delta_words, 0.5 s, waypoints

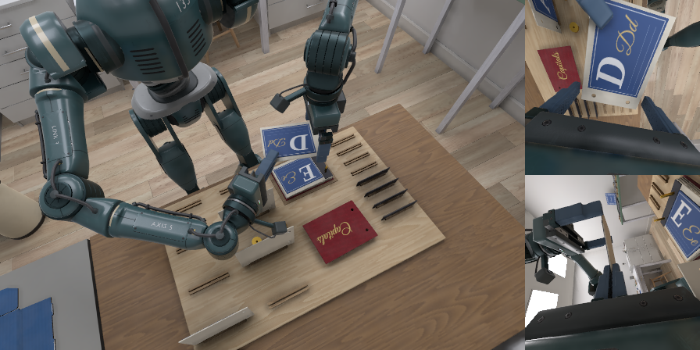R -18 512 338, 47 1 88, 0 100 -1, 3. L 79 507 388, -1 100 -1, -12 1 99, 110. Base. Camera 700, -7 86 50, 100 8 0

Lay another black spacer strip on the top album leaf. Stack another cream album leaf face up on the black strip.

R right 0 tipnear 1 close 3 L right 0 close 16 B500500500
